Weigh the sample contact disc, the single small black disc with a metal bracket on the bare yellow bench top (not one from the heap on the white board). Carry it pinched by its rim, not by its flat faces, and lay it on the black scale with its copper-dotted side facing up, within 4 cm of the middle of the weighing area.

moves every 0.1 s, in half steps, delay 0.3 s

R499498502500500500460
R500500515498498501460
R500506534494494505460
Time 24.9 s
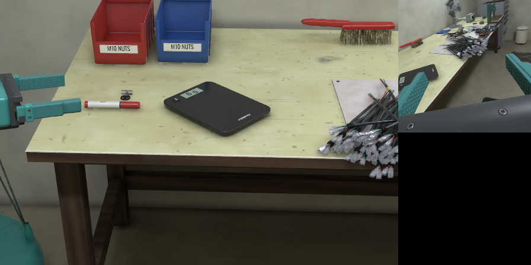C531 R449615475592507538539491408110e352602491

R499512558491490508460
R501516580488484511466
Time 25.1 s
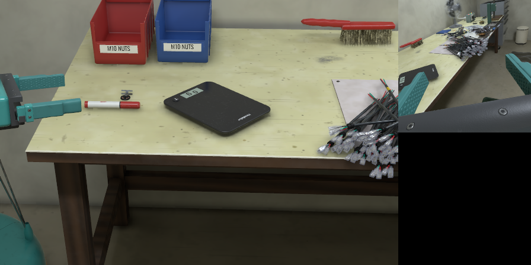C531 R449615475592507538539491408110e352602491

R501522594487480515500
R503524601485480516500
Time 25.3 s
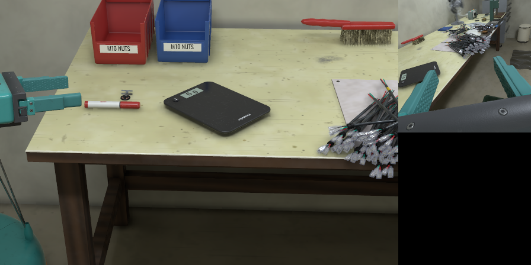C531 R449616479591510540541489410070e351602492

R499530606485480516500
R500528609485478516500e505490516
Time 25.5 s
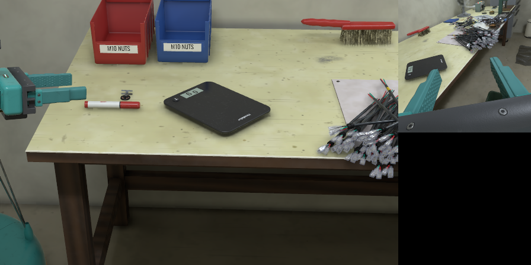C531 R449619488588516545547487413070e349601493

R501528607484478518500e516496517
R499530606484478518500e521500519
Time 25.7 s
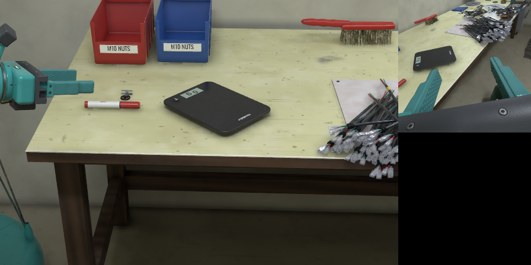C531 R450622499583524550554486417063e349600495

R500530604483478516500e525500520
R500532602483478516500e533500521
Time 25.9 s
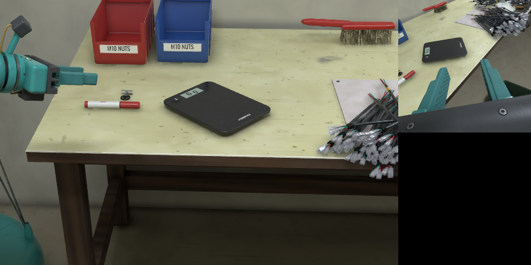C531 R450625511577532555561485422045e349599497

R502532603484478518500e540496520
R501534601484478518500e545502524
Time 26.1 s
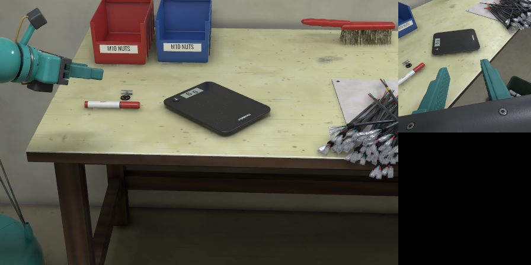C531 R450628522571540558568484428045e351599499

R501534601485478516500e550504528
R501536599485478516500e554498527
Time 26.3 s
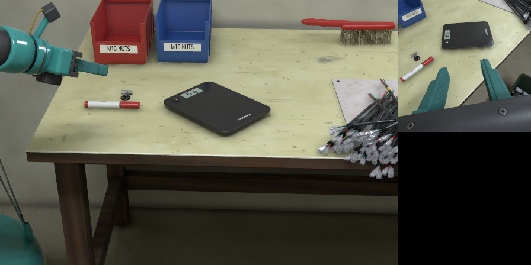C531 R450631530565546560573484433045e354598501

R499540598482478518500e560492529
R499542598482480518500
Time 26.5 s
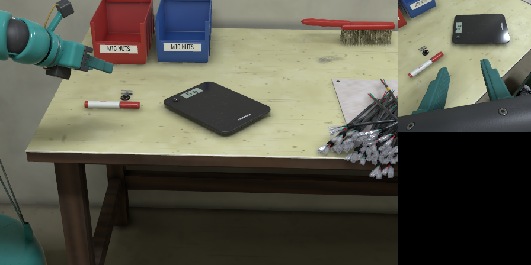C531 R451636543555555563580486442045e358598504

R500544596483480516500
R501548594485478516500
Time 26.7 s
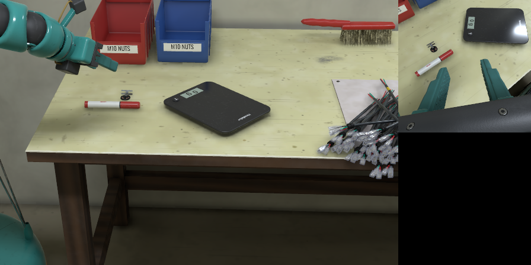C531 R451640554546562563585488449045e364598507

R500552590484480518500
R499556585482480518500
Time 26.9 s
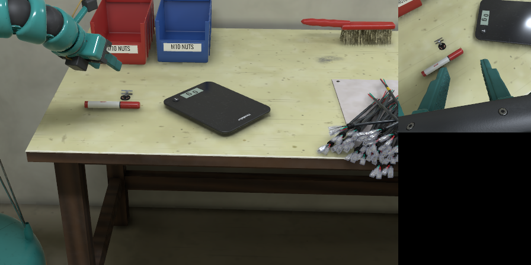C531 R451645564538569562590490457045e371598511

R502556576483482514500
R503554559489488509500
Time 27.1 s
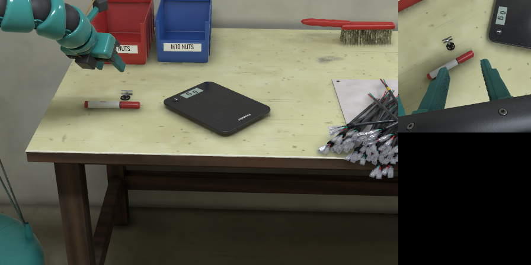C531 R451650574528574561593494465045e378598516

R500546542492494506500
R499534525
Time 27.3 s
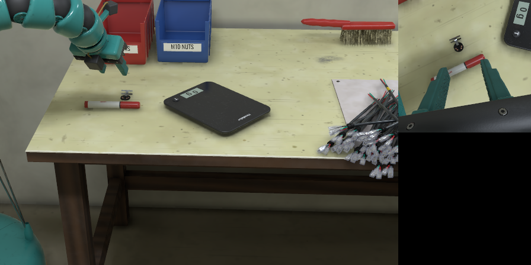C531 R451657583519579558596498472045e386600523

R500520513498500499500
hold
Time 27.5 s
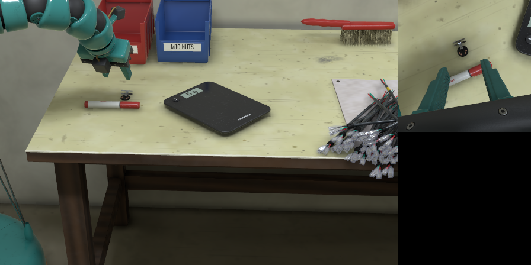C531 R452663589514581557597500476045e392602529

hold
R499498502
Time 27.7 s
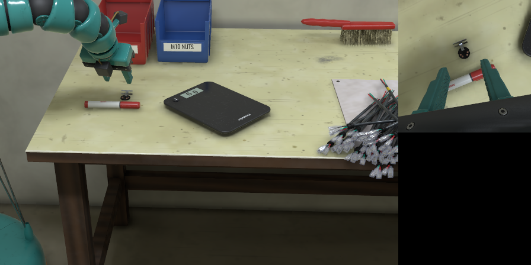C531 R452666590513582556597501476045e393603533

hold
hold
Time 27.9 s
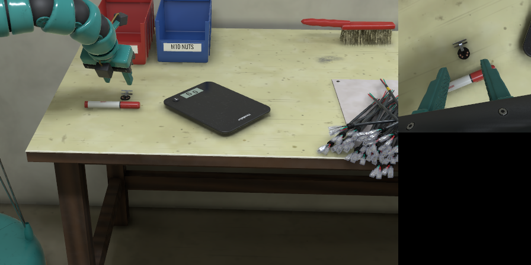C531 R452666591513582556597500476045e393604533

R497498503
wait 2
R499500504
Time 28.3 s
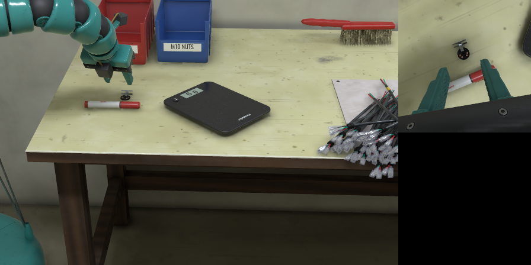C531 R452666591514582556597500476045e393604533

R500510513
R503522524
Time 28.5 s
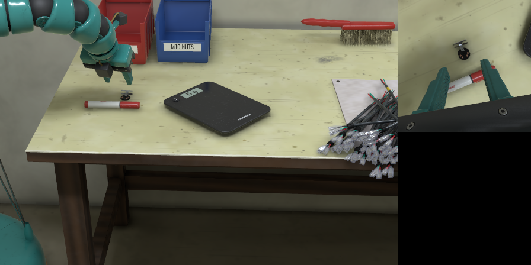C531 R452666591514582556597500476045e393604533

R505538537
R506548542500500500500
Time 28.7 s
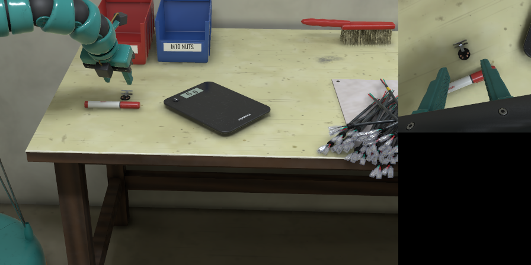C531 R452667591514582556597500476045e393604533

R503548539
R503538530
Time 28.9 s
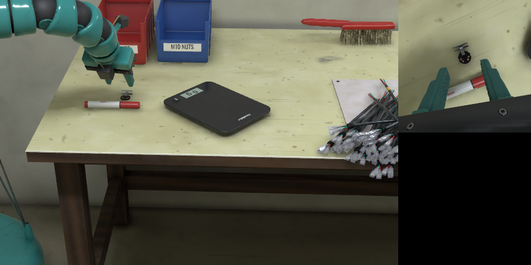C531 R453670594514582556597500476045e394605536

R502528521
R502516515
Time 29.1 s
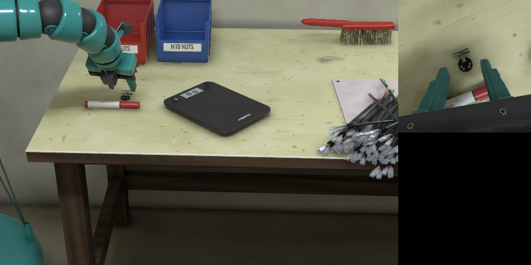C531 R454676599513582556597501477045e395608540

R500506506
R499502502
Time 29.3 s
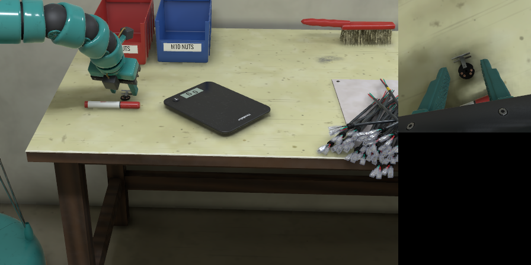C531 R454680601513582556597501477045e396610544

hold
hold
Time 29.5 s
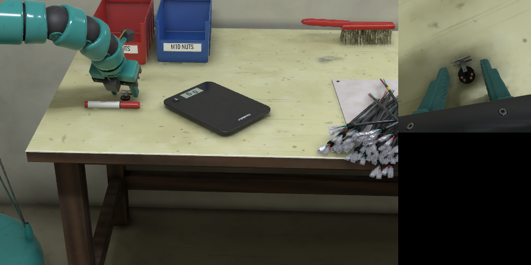C531 R454681603513582556597500477045e397611546

hold
R498500501
R498504501
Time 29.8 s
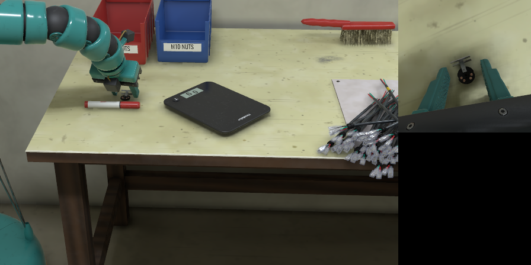C531 R454681603513582556597500476045e397612546

R498506501
R499506502
R498506501
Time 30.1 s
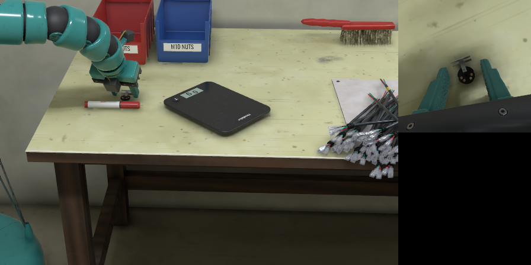C531 R454682603513582556597500476045e397612546

R498498501
hold
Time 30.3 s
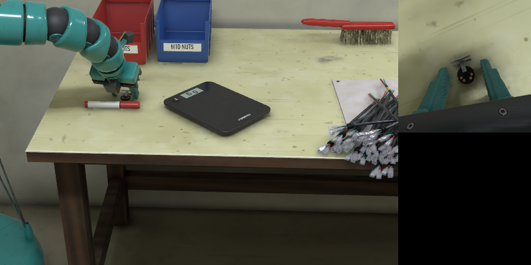C531 R454682603513582556597500476045e397612547

hold
hold
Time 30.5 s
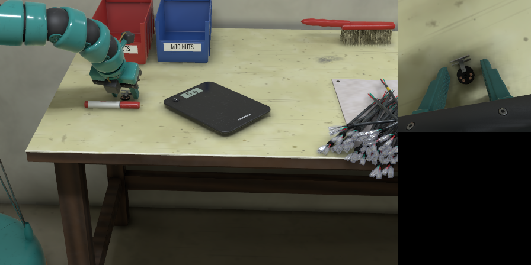C531 R454682603514582556597500476044e397612547

hold
hold
R499500502500500500475
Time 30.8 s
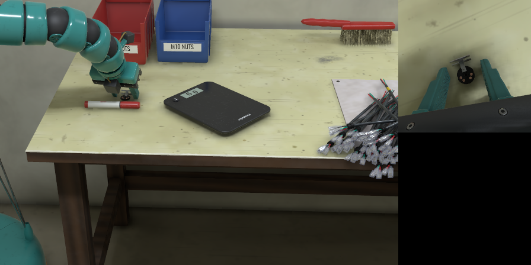C531 R454682603513582556597500476045e397612547

hold
hold
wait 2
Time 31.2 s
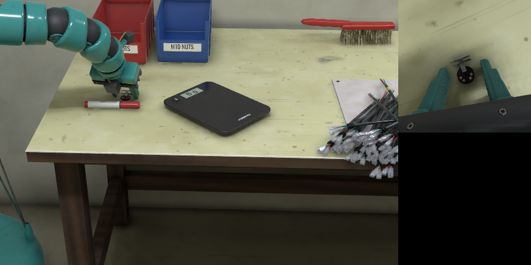C531 R454682603513582556597500476045e397612547

hold
hold
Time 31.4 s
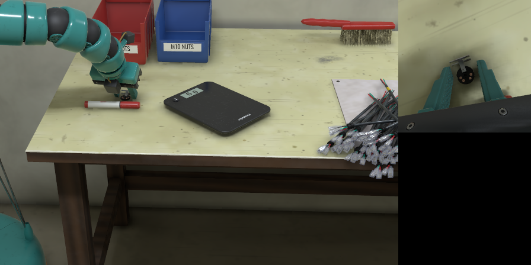C531 R454682603514582556597500476026e397612547

hold
R500486500
R504472499498500499500
R513456498498508499500
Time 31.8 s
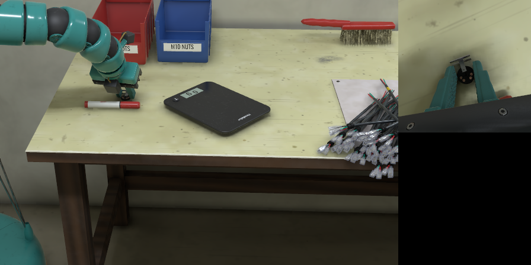C531 R454682603513582556597500476024e397612547

R524444497500518500500
R536436492502528501500
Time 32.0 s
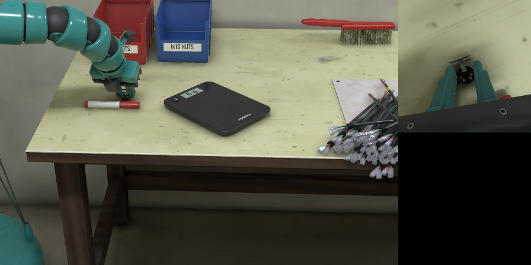C531 R455681602513582556597500476024e397612546

R550434486502534499500
R560436483501536498500
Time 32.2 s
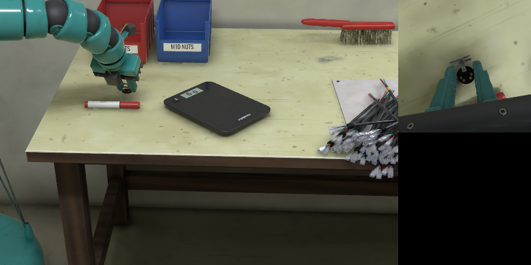C531 R456676602516582554596500472024e397609545

R567444479500538500500
R573454478500538500500
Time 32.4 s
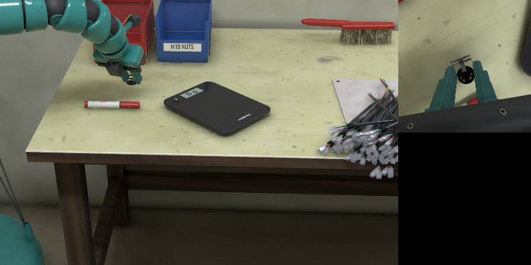C531 R461669600522582553592500462024e398606543

R578462476501538498500
R579470474499538498500
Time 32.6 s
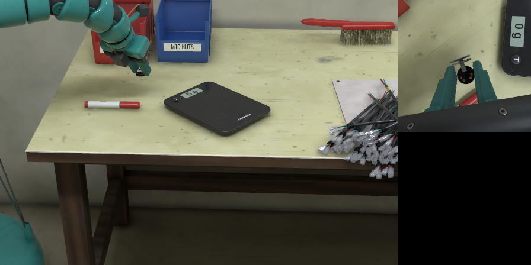C531 R467663598529582549587500450024e399602541

R580478472499538498500
R583484469498538499500
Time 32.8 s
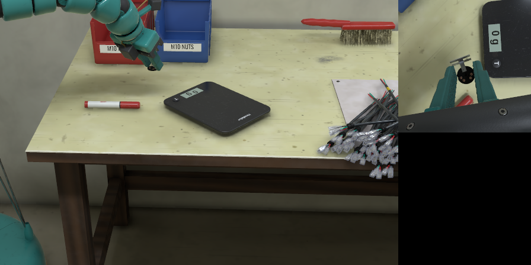C531 R473659596533582546581500441024e403598542

R585488469498538499500
R583496469496538499500
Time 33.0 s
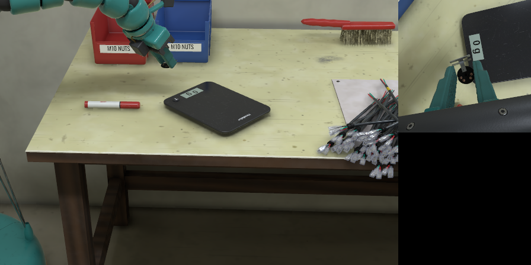C531 R484656593541582540570501428024e406596544

R582498471497538497500
R573502474497532497500e547482573
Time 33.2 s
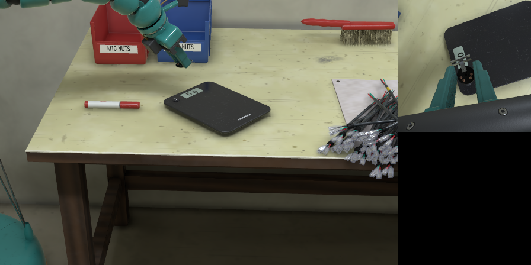C531 R493654589545582535559501420024e410594548

R561506477497522497500e549484559
R545508484496512499500e543482544
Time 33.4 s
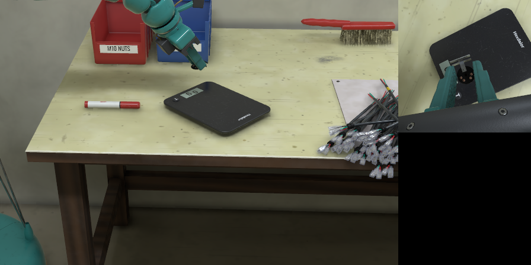C531 R502654586549582528548501412024e415592555

R530506490
R516502496
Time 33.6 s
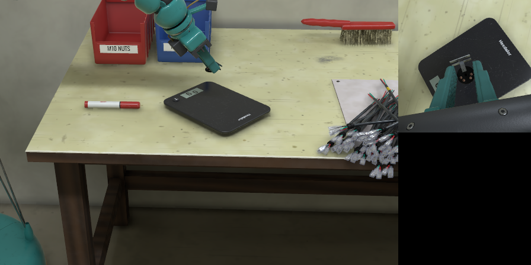C531 R510654583553582523539501408024e421590562

hold
hold
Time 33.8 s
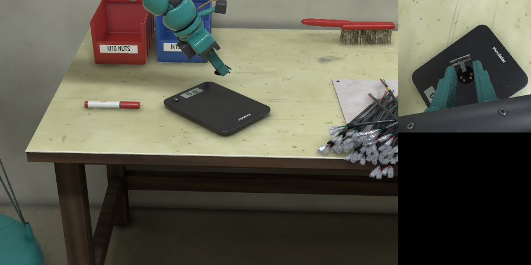C531 R515656582553582521535501406024e425588567

hold
hold
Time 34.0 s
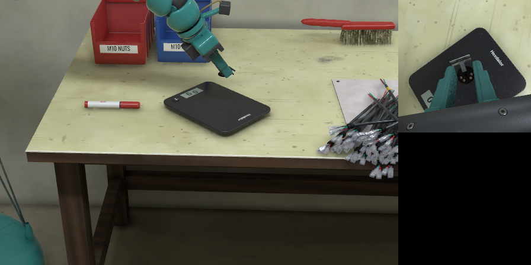C531 R516656581554582520535500406024e428587569

hold
hold
R496496501
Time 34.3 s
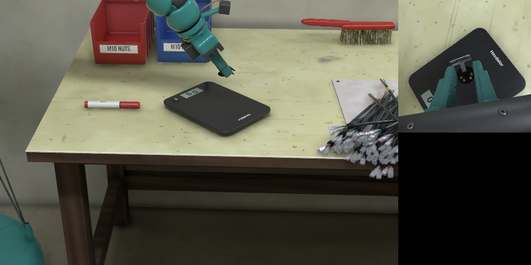C531 R516656581554582520535499406024e428587569

hold
hold
hold
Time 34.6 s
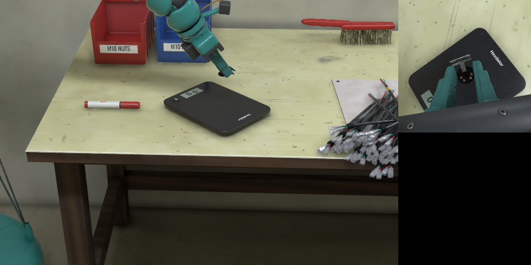C531 R516656581554582520535500406024e428587569

hold
R499502502
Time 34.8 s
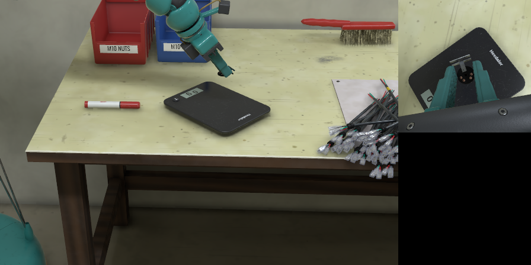C531 R516656581554582520535500406024e428587568

R499514502e504516501
R498530501e502534501
R498546501e502546501
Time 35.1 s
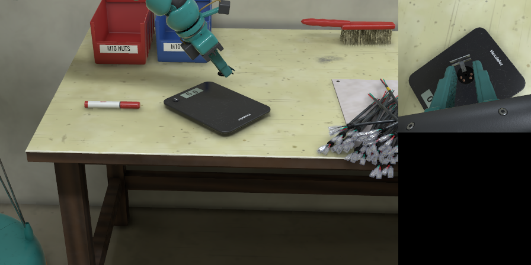C531 R516656581554582520535500406024e428587568

R498550501e505544504
R498542501e503540503
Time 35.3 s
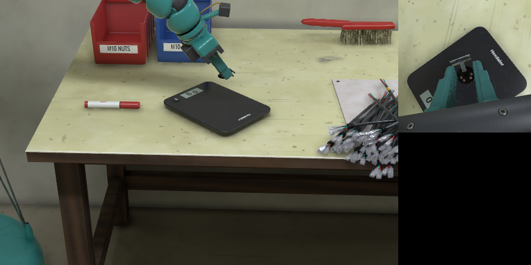C531 R516658581554582520535500406024e428588569

R498540501e502540501
R498536501e502538501
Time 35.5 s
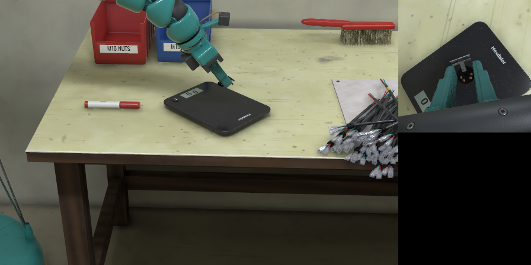C531 R516663581554582520535500406024e428593569

R499534502e502536501
R498530501e502534501
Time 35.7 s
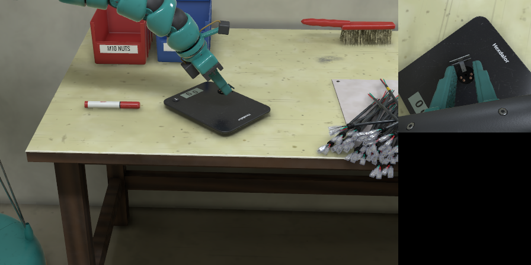C531 R516669581554582520535500406024e428597569

R498516501e500526500
hold
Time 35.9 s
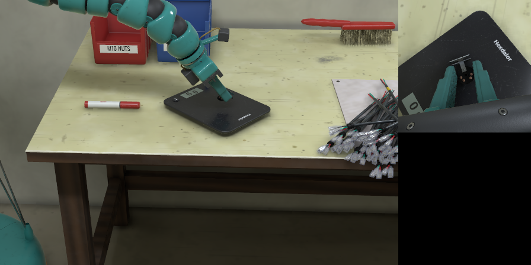C531 R516673581554582520535500406024e428602569

hold
R499498504
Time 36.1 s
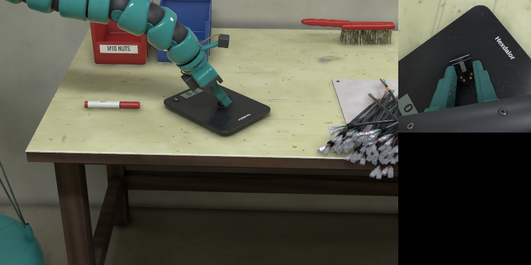C531 R516676581554582520535500406024e428605569

hold
hold
